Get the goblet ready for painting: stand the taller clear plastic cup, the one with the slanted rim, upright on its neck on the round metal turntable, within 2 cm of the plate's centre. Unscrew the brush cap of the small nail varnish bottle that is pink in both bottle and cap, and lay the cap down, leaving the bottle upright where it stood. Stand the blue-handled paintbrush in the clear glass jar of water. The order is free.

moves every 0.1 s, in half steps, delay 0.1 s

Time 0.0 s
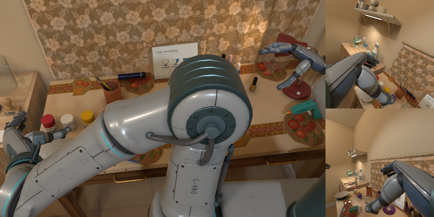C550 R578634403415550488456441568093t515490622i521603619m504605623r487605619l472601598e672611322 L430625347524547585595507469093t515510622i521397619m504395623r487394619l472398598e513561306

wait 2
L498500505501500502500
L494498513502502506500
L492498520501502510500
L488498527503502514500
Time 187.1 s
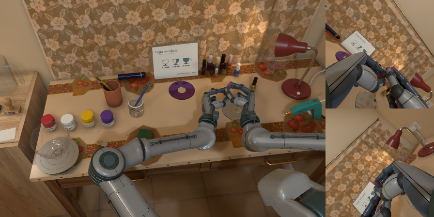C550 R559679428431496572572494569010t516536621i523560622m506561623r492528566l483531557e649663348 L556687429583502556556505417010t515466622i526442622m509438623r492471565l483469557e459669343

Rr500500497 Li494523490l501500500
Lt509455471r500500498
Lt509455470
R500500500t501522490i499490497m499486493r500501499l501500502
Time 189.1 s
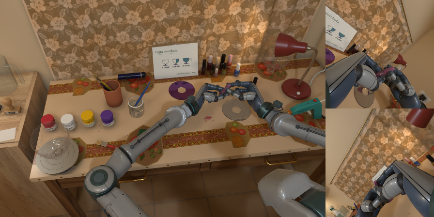C550 R558679429402495519520491598007t516535621i520558622m506557621r492529564l483531557e664679340 L557687430600504499499503400000t515459620i523448620m506453618r492471564l483469557e452692341

R498496501502478499500i500482493 L496502506498520501500
R508498504502482499500 L496502506499516498500t507461474i496521489m499509495
R512498504i497484494m498477487 L497500503499508498500t507464476m499511494
R510496503500500500500i494488495
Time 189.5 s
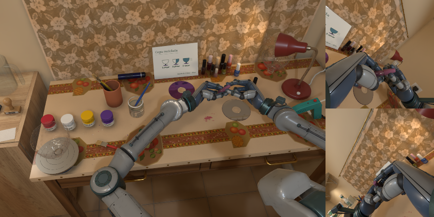C550 R558680429400495506507490599006t514536621i528555621m507559622r492529564l483531557e664694341 L557687430599504487487502401000t515455619i523448620m505453618r492471564l483469557e455698343

Lt506466477i495524488
Ri496485494 Lm499510494
Lt505465476i494525487
L500500500
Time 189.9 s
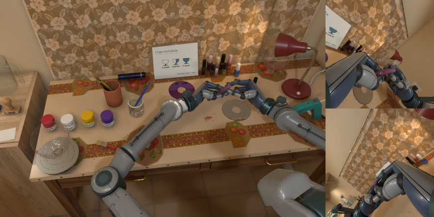C550 R559679429400495506507490599006t513536621i525556621m506559622r492529564l483531557e664695340 L557687430599504487487502401000t516455619i523447621m506454618r492471564l483469557e456698343

hold
Lm499510494
hold
Rt509541472 Lt503474485i495518492m499507496
Lt501492497i498505498m500502499r500500499
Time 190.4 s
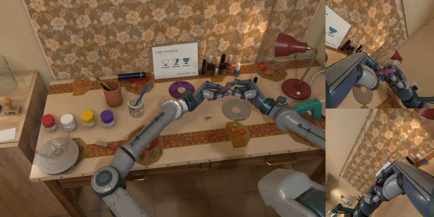C550 R559679429400495506507490599006t513536621i525556621m506559622r492529564l483531557e664695340 L557687430599504487487501401000t516455619i524447621m506454619r492471564l483469557e456698343

Lt500501500i500499500m499499500r500500499l500500499
Lt500503499i500497501m498496500r499500500l499500500
Lt499505499i500495501m499494500r500500501l500500501
Ri495483493 Lt499519501i501483502m500480502r500499505l500500506
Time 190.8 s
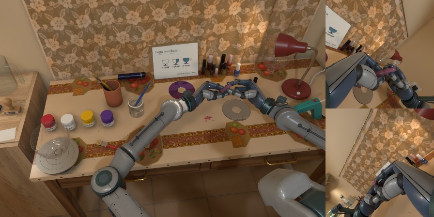C550 R559679429400495507507490599006t514536621i526557622m506559622r492529564l483531557e664695340 L557687430599504487487502401000t517458620i524445621m505452619r492471564l482469556e456698343

Rt507537476i495485494m499479488 Lt499522502i499480501m501478503r500499506l501500509
Rt506531482i495489496m499483491r500500498l500500499 Lt499515502i499487501m501484503l500499510
Rt506530483m499484492l500499500 Lt499505501i499496500r500499503
Rl500500501 Li500501500r500499503l500498504
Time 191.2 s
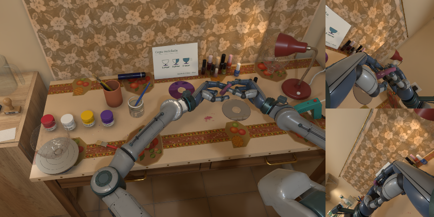C550 R559679429400495507507490599007t516537621i524559622m505559622r492529564l483531556e664695340 L557687430599504487487502401036t515479622i523426623m506429622r492470571l482469564e456698343

R500500500t504529484i497485495m501485492 Lt500499500m500499500r499499503l501499502
Lt500499500r499499503l501499502
Ll500499502
Rt501528485 Lr500500502
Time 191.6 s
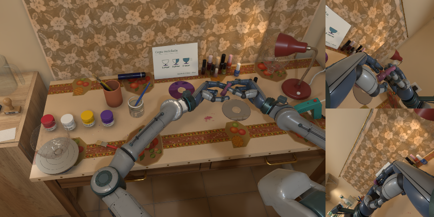C550 R559679429400495507507490599007t518537621i523560622m507558622r492529564l483531556e664695340 L557687430599504487487502401036t515478622i523427623m506428623r491469575l482468568e456698343

hold
Lr500500501l501500501
Lr500500501
Rt500526487i499487496m498488494
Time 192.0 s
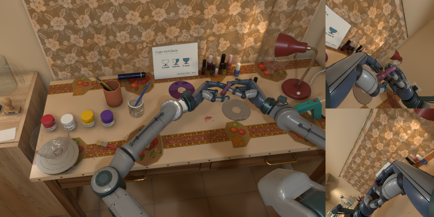C550 R559679429400495507507490599007t518537621i523560622m507558622r492529564l483531556e664695340 L557687430599504487487502401036t515478622i523427623m506427623r491469577l481467570e456698343

Rt499521490i499490497m498491496 Ll501500501
Rt498517493i499492498m498493497
Rt498514494i499494498m499493497
Rt499512495i499495498m500493497
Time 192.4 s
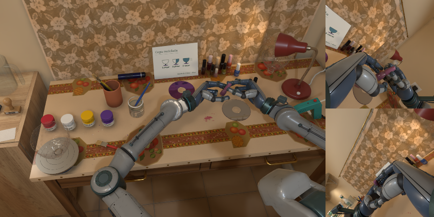C550 R559679429400495507507490599008t516537621i523560622m506559622r492529564l483531556e664695340 L557687430599504487487502401036t515478622i523427623m506427623r491468578l482468571e456698343

Rt500510496i499496499m500494497
Rt500509497i499497500m500494498
Rt500508498m500494498
Ri500497499
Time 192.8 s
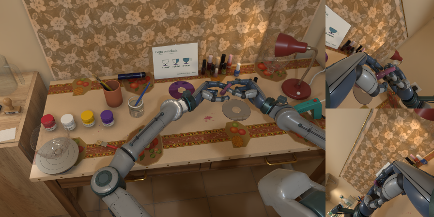C550 R559679429400495507507490599009t515536621i523560622m506560623r492529564l483531556e664695340 L557687430599504487487502401036t515478622i523427623m506427623r491468578l482468571e456698343

Rt500508497m500495498
Ri500498500
R497500499
R485498493499500498500 L498500501500496500500
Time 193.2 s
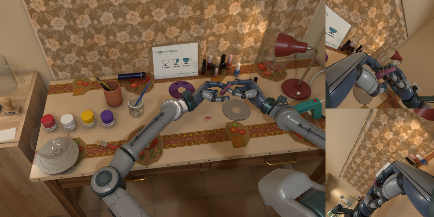C550 R559679429400495507507490599009t515535621i523560622m507560623r492529564l483531556e664695340 L557687430599504487487502401036t515478622i523427623m506427623r491468578l482468571e456698343

R485498493496506495500t501508497 L496500499502492499500
R504496499496514493500e499388490 L493500498502490499500
R516496503497522491500 L492500496503484501500
R508498499494524487500t501510496i499497499m499494497 L496500495503478501500
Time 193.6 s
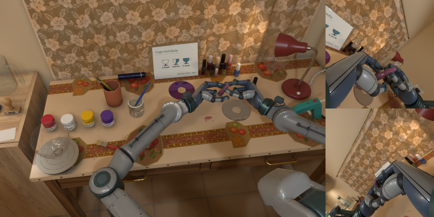C550 R557678429401498511511491599009t515535621i523560622m507560623r492529563l483531556e664680340 L556687430600504492492502400036t515478622i523427623m506427623r491468578l482468571e454697342

R501498497493528486500t501511496i499496499m499493497 L497498492504474499500
R499498496492530484500 L497498492504472499500
R499498496492530482500 L498498494504472499500
R497496497492528484500 L498498494504472499500
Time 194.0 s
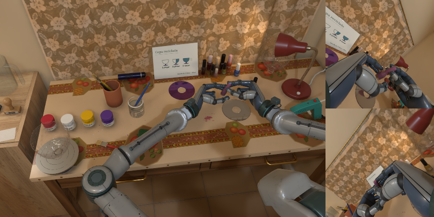C550 R559678429405508531530494595009t515536621i523560622m506560622r492529563l483531556e658657336 L556687429599504510510505401036t515478622i523427623m506427623r491468578l482468571e451687339

R494496496492530484500 L500500494504472499500
R494498496492530484500 L502500495504472499500
R494498494492528484500 L504500494502472499500
R492498496492528484500 L507500496502472499500
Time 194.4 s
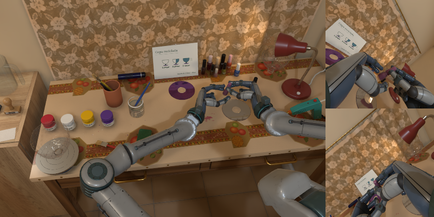C550 R559678429416521550550494586009t515536621i523560622m506560622r492529563l483531556e644637330 L555687429595502531531508405036t515478622i523427623m506427623r491468578l482468571e452676338

R492496496492528484500 L509500497504472499500
R490498495492528484500e417456474 L508500497504474499500
R492498496494524487500e439474483 L506500498502478499500
R493500498495516491500 L506500500502484499500
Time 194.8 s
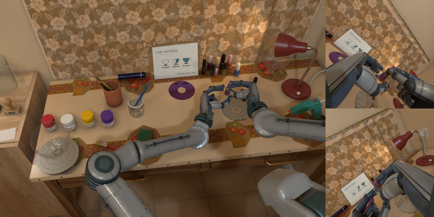C550 R559677429432533565566491574009t515536621i523560622m506560622r492529563l483531556e626626324 L556687429587500550550509414036t515478622i523427623m506427623r491468578l482468571e457671342

Rt500507498i500498500m500496499 L506500500500492500500
R496500499499502498500
R497500499 L500500500
Rt500508498i500496499m500493498
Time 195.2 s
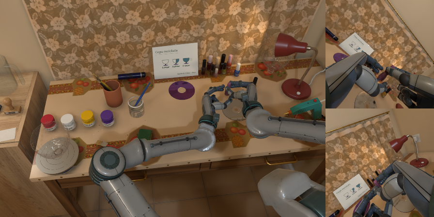C550 R559678429438537569572490569010t515536621i523561622m506560623r492529563l483531556e620624322 L557687429583500556556510418036t515478622i523427623m506427623r491468578l482468571e459670343

Lt500495500i500508499m500504500
L502500499i500509499
L504502499499500498500t500495500m500504500
Rt501510497 Lt500496500i500504500m500504500
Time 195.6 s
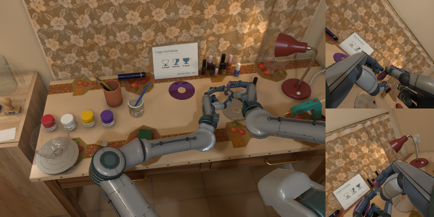C550 R559678428438537569572490569009t515535622i524559622m506560623r492529563l483531556e620624322 L557687429583500556556510418028t515475622i523433623m506430623r491468578l482468571e459670343

Lt500496500m500504500
Lt500496500i500503500m500504500
Lt500496500i500504499m500504500
Lt500496500i500504499m500504500
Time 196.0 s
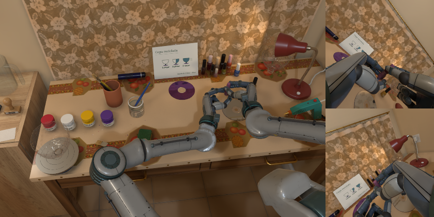C550 R559678428438537569572490569009t515535622i524560622m506560623r492529563l483531556e620624322 L557687429583500556556509418019t515470622i523437623m506435623r491468578l482468571e460670344

Lt500496500i500499500m500505500
Lt500498499m500501499
Lt501492497i499502500m500503498r500501497l501500498
Lt501487495i499505499m500506497r500501496l501501496
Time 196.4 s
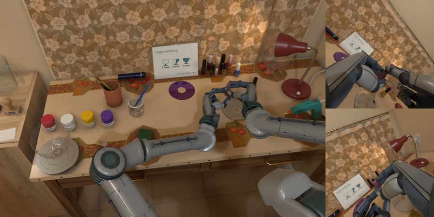C550 R559678428438537569572490569009t515535622i524560622m506560623r492529563l483531556e620624322 L557687429583500556556509418015t515468622i524438623m506437623r491468578l482468571e459670344

Lt501487495i499507498m500508497r500501496l502501496
Lt501487496m500509497r500501496l502501496
Lr500501496l502500496
Rt500508497m500496498 Lr500501496l501501496
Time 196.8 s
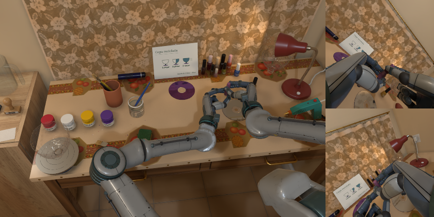C550 R558678428438537569571490569009t516535622i524560622m506559623r492529563l483531556e620624322 L557687429583500556556509418012t516465621i523439622m506437623r492470574l483469566e459670344

Rt500503499i500499500m500498499r500500499 Lt501487495r500501496l501501496
Rt500499500i500501500m500501500r500500501l501500500 Lr500501496l501501496
Rt500497500i500503500m500503500r499500500l500500499 Lr500501496
Rt500495500i500507500m500505500r500500499l499500500 Lr500501496
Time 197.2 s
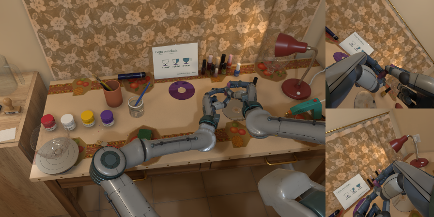C550 R558678428438537569571490569010t516535622i524560622m507560623r492529564l483531556e620624322 L557687429583500556556509418012t516465622i523439622m507437623r492471571l484470561e460670344

Rt500493500m500507500r500500504l500501504 Lr500500496l500499499
Rt500495500i500503500r500501510l500500507
Rt500498500m500502500l500500507
Rr499502508l500501510 Lr500500497l500499499
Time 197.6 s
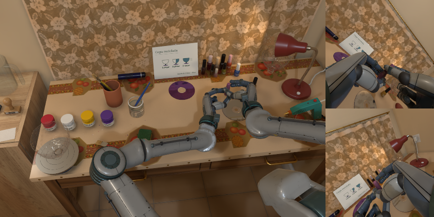C550 R559678428438537569572490569024t515528622i524567623m507567623r492529568l482531560e620624322 L557687429583500556556509418012t516465622i523439622m507437623r492471567l483470558e460670344

Rr499502505
hold
R502502499506500504500i500501500r500501502
R502504499511498509500l500500502
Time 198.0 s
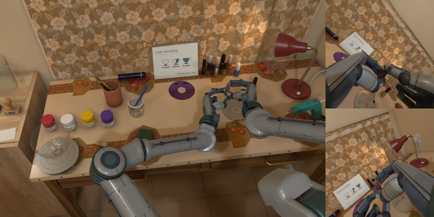C550 R558678428438537569572490569024t515528622i524566623m506567623r491531577l482532569e620624322 L557687429583500556556509418012t516465622i523439622m507437623r492471565l483469556e459670344

R502506499518498515500
R502506499524496519500
R501508497527496522500
R501506497527496522500
